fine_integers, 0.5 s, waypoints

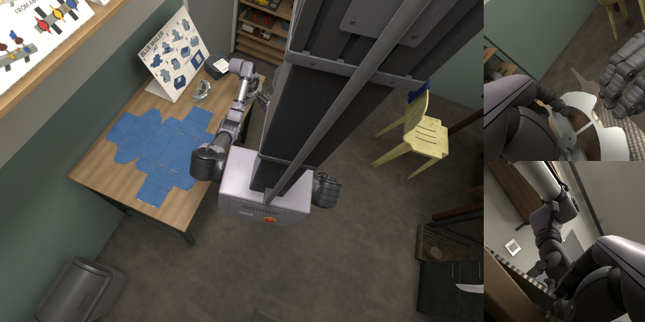R 646 81 838, 61 79 -6, -1 9 100, 0, tips 16 39 124, 21 53 125, 5 53 125, -11 54 122, -29 50 109. L 692 140 855, 1 0 -100, -76 65 -1, 52, tips 15 0 126, 24 -89 127, 5 -44 73, -11 -40 65, -27 -38 58. Base. Camera -300 98 1940, 43 -1 -90, 20 -97 10
64646,8123,83822,5784,19087,17496,0,1560,3893,12362,2096,5310,12484,500,5350,12475,-1139,5410,12156,-2860,4961,10944,69244,14025,85510,-13134,28447,-71,5153,1497,4,12571,2434,-8947,12695,500,-4351,7273,-1136,-4047,6517,-2716,-3808,5837,0,0,0

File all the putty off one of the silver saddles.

65752,7622,83854,5846,19033,17517,0,2176,7474,10376,1896,3022,11211,500,4262,11885,-1136,5058,11990,-2880,4997,10944,68916,13941,84611,-13064,28470,-238,6052,1506,429,12464,2466,-9646,12625,500,-4355,7184,-1139,-4045,6436,-2718,-3807,5846,3,15,-3
